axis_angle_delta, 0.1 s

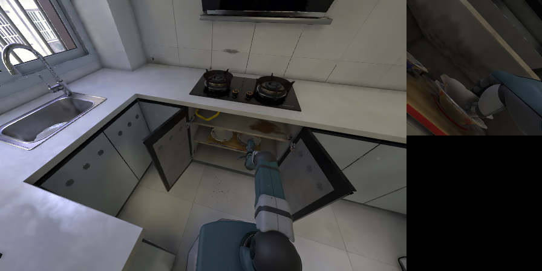R 800 -128 416, 81 -16 -57, 56 -11 82, 2, tips 15 38 124, 23 55 124, 6 55 124. Base. Head 6 46. Camera 20 181 1273, 69 7 -72, 10 -100 0

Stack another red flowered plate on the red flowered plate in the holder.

position: -0.5 0.1 0.3; rotation: 0.66 0.75 0.03 0.3; gripper: 0.8; thumb: 0.0 -0.2 -0.1; index: 0.0 0.3 -0.1; middle: 0.0 0.3 0.0
base: 0.0 0.0 0.0
head: -0.1 0.0
